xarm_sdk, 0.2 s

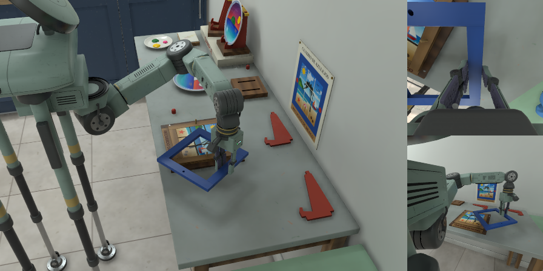R 617 -263 90, 0 -1 -100, 62 -79 1, 27. Base. Camera 360 -1109 959, 16 75 -64, 98 -22 0
arm.set_servo_cartesian([617.5, -262.7, 90.2, 179.4, 0.2, 38.1])
arm.set_gripper_position(194)
base.move(0.0, 0.0, 0.0)

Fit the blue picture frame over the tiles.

arm.set_servo_cartesian([628.6, -221.3, 92.1, 180.1, 0.0, 47.8])
arm.set_gripper_position(128)
base.move(-0.1, 0.1, 0.0)
